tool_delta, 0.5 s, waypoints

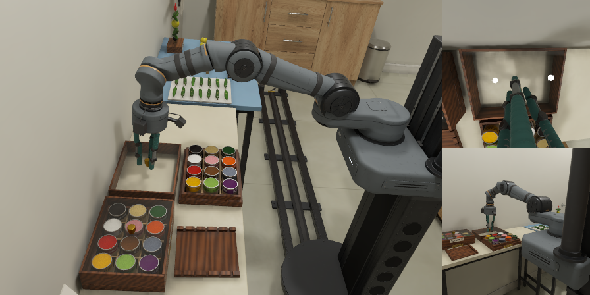R -173 742 903, -9 100 0, -67 -6 74, 32. Base. Camera 802, 4 60 80, 100 -7 0

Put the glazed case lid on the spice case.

R500500500500500500469 B500501500
